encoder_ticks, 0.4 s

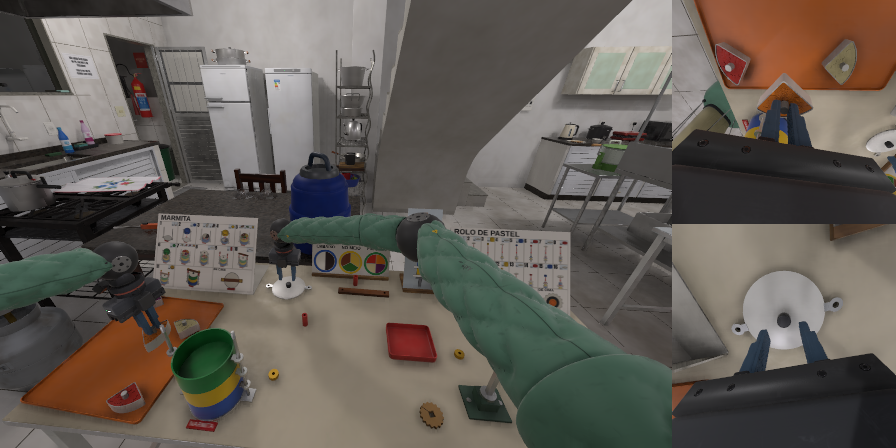R joints 85 13 -104 59 -87 74 64, 972 -5 61, 0 0 -100, -31 -95 0, 42. L joints 93 61 -105 107 95 -76 -80, 724 354 154, -8 -11 -99, 83 -56 0, 12. Torso joints 697. Base. Camera 156 -16 705, 87 -20 -46, -22 -98 1
3015,2198,865,2723,1061,2893,2781,42,3109,2745,856,3269,3130,1180,1142,12,697,0,0,2048

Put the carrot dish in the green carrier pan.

3020,2195,852,2721,1071,2885,2780,42,3185,2746,898,3293,3194,1095,1203,0,699,0,0,2048
